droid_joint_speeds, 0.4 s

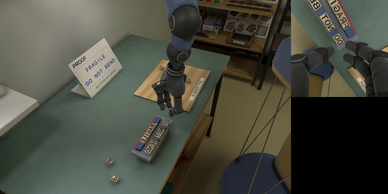R joints 111 21 -117 121 -68 3 -102, 630 -47 152, 8 -6 -99, 32 -94 8, 19, tips 0 -21 176, 15 21 178, -15 19 178. Torso joints 665. Camera 783 595 797, -7 -75 -66, -99 14 -4

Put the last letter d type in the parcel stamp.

[0.00, -0.08, 0.22, -0.28, -0.09, 0.35, 1.26, 0.87, 0.000, 0.000, 0.000, 0.000, 0.000, 0.000, 0.000, 0.000, 0.000, 0.001]
